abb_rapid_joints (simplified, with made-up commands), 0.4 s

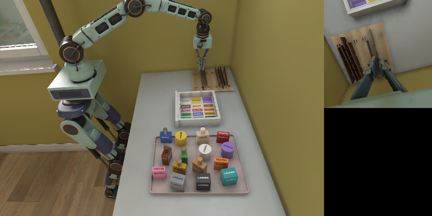R joints -18 61 -4 53 4 68 104, 665 180 930, -2 -1 -100, -100 0 2, 8. Torso joints 396. Base. Camera 548 -939 1589, -10 75 -65, 99 4 -10
MoveAbsJ [-17.6,60.6,-4.0,52.8,3.5,67.9,104.0], v10, fine, tool0;
g_MoveTo 8.1;
Set_torso [396.1];
Set_base [0.0,0.0,0.0];

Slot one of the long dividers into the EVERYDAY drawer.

MoveAbsJ [-17.8,63.9,-4.0,50.4,3.8,66.1,104.2], v80, fine, tool0;
g_MoveTo 9.0;
Set_base [-0.2,-0.3,0.0];
